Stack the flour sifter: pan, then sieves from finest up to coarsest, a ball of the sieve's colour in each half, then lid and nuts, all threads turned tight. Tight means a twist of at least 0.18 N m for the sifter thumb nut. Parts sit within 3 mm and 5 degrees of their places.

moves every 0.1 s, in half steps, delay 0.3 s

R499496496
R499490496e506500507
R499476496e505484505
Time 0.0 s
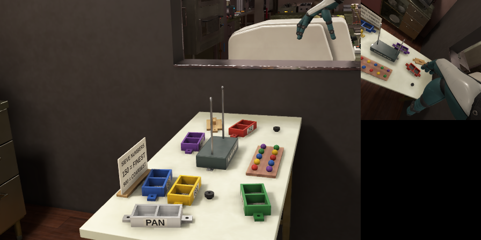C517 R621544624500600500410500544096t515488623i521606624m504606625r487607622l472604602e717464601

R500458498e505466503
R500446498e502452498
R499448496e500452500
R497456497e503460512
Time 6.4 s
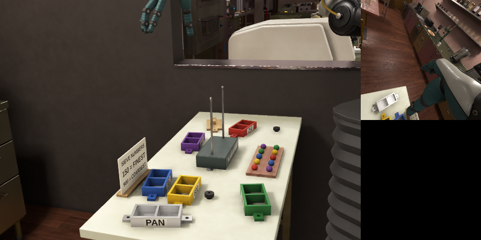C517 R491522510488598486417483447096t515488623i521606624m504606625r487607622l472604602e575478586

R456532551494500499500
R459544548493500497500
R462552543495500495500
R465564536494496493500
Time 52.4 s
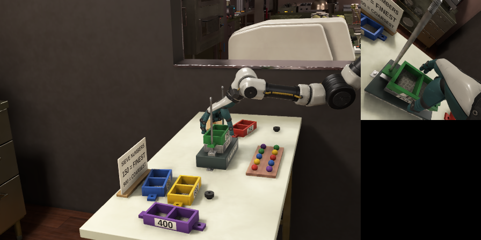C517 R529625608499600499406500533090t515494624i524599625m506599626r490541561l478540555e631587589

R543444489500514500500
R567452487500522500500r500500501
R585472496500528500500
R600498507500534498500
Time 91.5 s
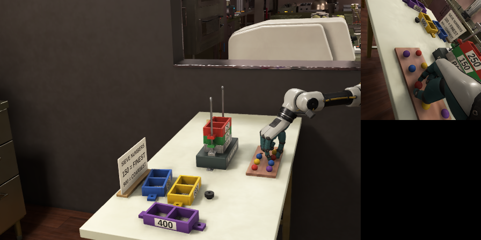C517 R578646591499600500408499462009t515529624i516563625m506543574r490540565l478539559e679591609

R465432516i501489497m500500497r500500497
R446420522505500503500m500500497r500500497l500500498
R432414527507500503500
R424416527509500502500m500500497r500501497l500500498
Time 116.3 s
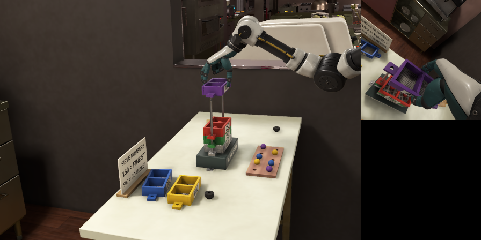C517 R530580608500600502405500532067t515511624i523594627m506593625r489543556l478542550e618566566

R503506495
R503506495
R502506498
R502508498
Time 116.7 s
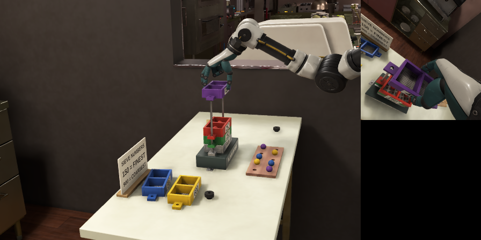C517 R530583608500600502405500532067t515511624i523594627m506593625r489543556l478542550e618567566

R502508498
hold
R502498498
hold
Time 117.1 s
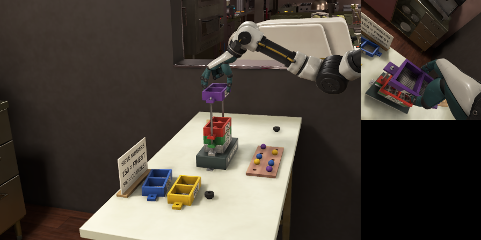C517 R530585608501600502405500532067t515511624i523594627m506593625r489543556l478542550e619567566

hold
R503498497
R503516497
R503538497
R501562496
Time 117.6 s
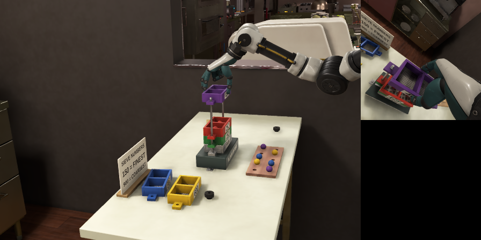C517 R530586608500600502405500532067t515511624i523594627m506593625r489543556l478542550e619568566

R501576496
R502578498
R502566500
R502544498
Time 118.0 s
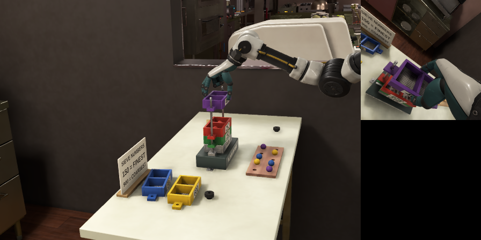C517 R530596608501600501405500532067t515511624i523594627m506593625r489543556l478542550e621572563

R503524497
R503508497
hold
hold
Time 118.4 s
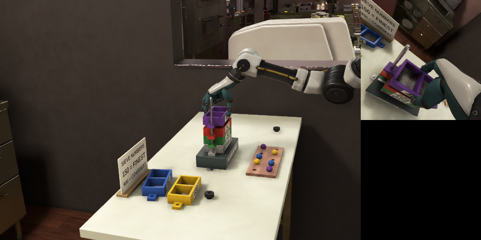C517 R530609608500600501405500532067t515511624i523594627m506593625r489543556l478542550e622575561

Rt501516499i500496501m500489500
Rt501500500i500499500m500499500
Rt500498500i500502500m500502500
Rt500497500i500504500m500504500
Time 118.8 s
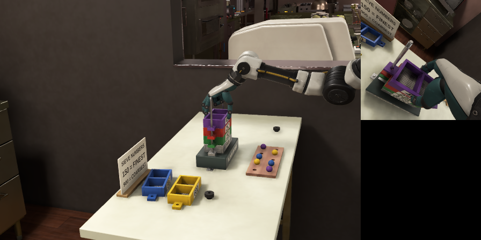C517 R531610608500600502405500532067t515511624i523594627m506593625r489543556l478542550e622575561

Rt500486499i500506499m500510500r500499502l500499501
Rt500481499i500507498r500498505l501498505
Rt500488500i500508498m500503500r500499504l500499504
R502496498t500497500i500505498m500497500r501497504l501498504
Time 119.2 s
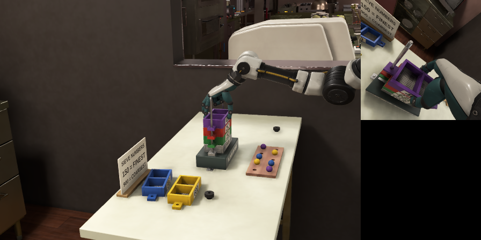C517 R530610608500600502405500532074t515508624i523598627m506596625r489543556l478542551e622575561

R502486498r501498504l501499504
R502470498t500502500i500499500l501499504
R507454496500496500500i500498500r500500502
R517444492500490500500i501498500r500500502
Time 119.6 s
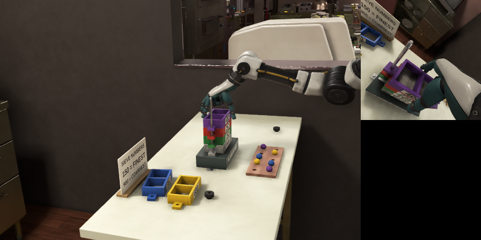C517 R531610608500600502405500532093t515494624i523603625m506600625r490540561l478539555e622575561

R537444492500482500500i501500499l500500501
R562452493500476500500i501503498
R582470498500470500500i500504498r499501501
R593492502498466500500i500504498
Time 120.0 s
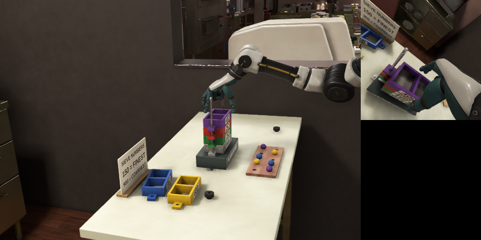C517 R532601607500600502404500528088t515495624i523596627m506599625r491539565l479539559e626572566

R592518508498464498500i500504498
R587540514498464498500i500504498
R576556520498464500500i501504498
R569568526498464500500i501504498
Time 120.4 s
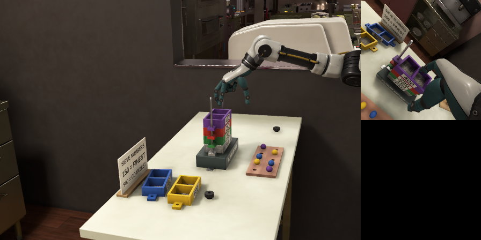C517 R548598608500600502400500507087t515495624i523595627m506599625r490540566l479539559e650557581

R561578527498466500500i501504498
R555586529498470500500i500504498
R549590526498474500500i500504498
R540590524500476500500i500504498
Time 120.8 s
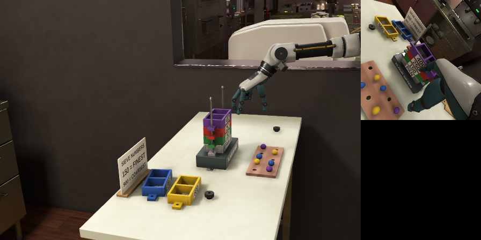C517 R565612613500600501402500479087t515495624i524595627m506599625r490540566l479539559e658546585

R530578516500482500500i500505498
R520560508502488500500i500505498
R511534504502494498500
R504514499i501504498
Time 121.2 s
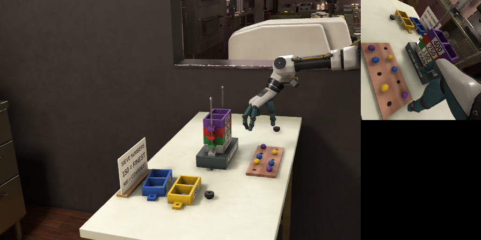C517 R572629618499600500406499465087t515495624i523595627m506599625r490540566l479539559e653559580

R502500498i501504498
Ri501504498
Ri500504498
Ri500507497
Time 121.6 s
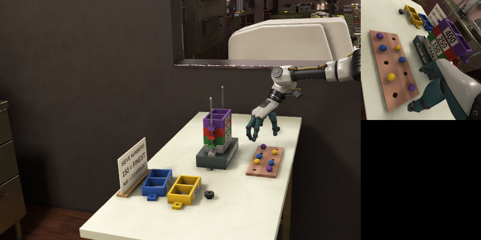C517 R574636619500600500408500461087t515495624i523595627m506599625r490540566l479539559e649563577

Ri499508497m500493499
Rt500497500i497509497m499472493
Rt500495499i494508497m499451472
Rt500494499i493507497m500455455
Rm501474459
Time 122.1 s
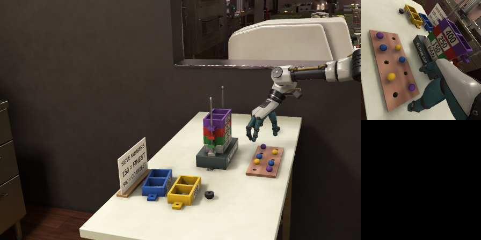C517 R574636619500600500408500461087t515495624i523598627m506595625r490540566l479539559e649563578

Rm500493480
Rm501498493
Rm500500496
R502498498t500505501i500495500
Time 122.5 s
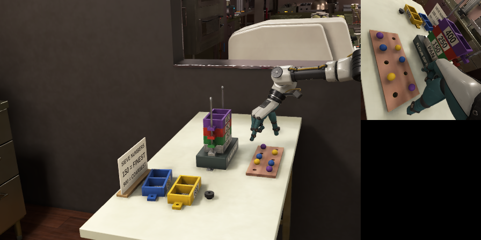C517 R574636619500600500408500461070t515488623i516601625m506544580r490540566l479539559e649563578

R502506498t500511501i500489500m500500498
R501514496t500515501
R499520496t500513500
R499522496t500512500i500492499
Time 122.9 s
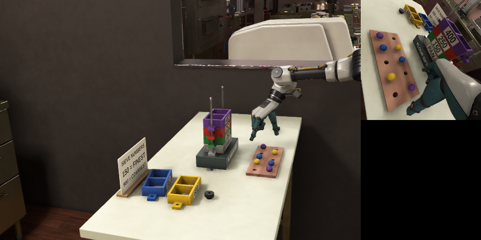C517 R574636619500600500408500461065t515491624i515597626m506544574r490540566l479539559e649563577

R500520498t500512500i500488500
R501520496t500512500i500487500
R502520498t500511500i500488500
R501518496t500509500i500495500
